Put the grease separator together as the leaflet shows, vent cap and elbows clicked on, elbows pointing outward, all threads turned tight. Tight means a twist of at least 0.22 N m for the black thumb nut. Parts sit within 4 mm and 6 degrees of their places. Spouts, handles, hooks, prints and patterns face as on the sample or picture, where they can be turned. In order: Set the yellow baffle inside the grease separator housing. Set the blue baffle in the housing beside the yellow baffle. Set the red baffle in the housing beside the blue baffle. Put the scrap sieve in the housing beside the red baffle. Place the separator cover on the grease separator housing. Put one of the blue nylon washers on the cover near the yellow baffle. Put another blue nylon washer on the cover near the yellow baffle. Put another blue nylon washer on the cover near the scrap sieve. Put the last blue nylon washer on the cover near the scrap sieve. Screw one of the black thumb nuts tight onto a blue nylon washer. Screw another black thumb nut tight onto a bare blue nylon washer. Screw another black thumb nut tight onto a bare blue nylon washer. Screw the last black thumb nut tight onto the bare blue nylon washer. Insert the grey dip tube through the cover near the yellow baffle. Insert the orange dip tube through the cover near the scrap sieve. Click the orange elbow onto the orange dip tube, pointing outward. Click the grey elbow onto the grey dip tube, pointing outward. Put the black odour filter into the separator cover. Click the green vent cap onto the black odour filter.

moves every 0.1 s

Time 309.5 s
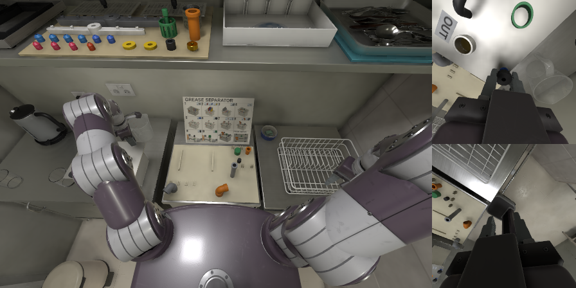C557 R600643300500600500570500428042e558540270 L390684374500600500452500588031e418584326

L500504499
hold
hold
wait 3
L500500499
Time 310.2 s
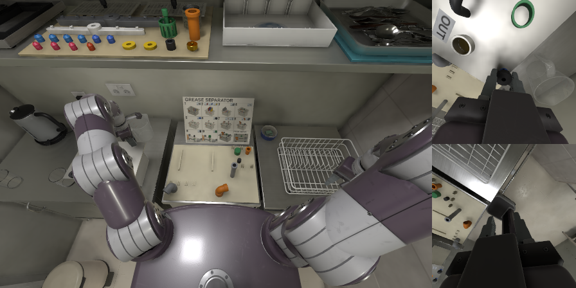C557 R600643300500600500570500428042e558540269 L390686374500600500452500588031e418585327

L500501499
hold
hold
hold
L500501499500522500500
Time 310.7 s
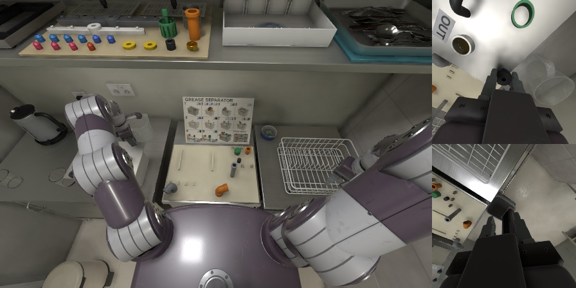C556 R600643301500600500570500428042e558540270 L390686374500600500452500588031e418585327

L500501499500545500500
L500501499500556500500
L500501499500557500500
L500501499500557500500
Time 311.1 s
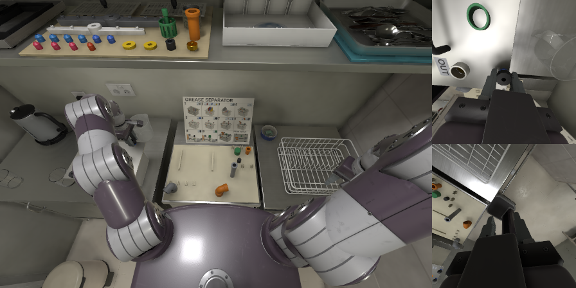C556 R600643301500600500570500428042e558540270 L390686374500600500521500598031e418585327

L500501499500557500500
L500501499500557500500
L500501499501557500500
L500501499501558500500
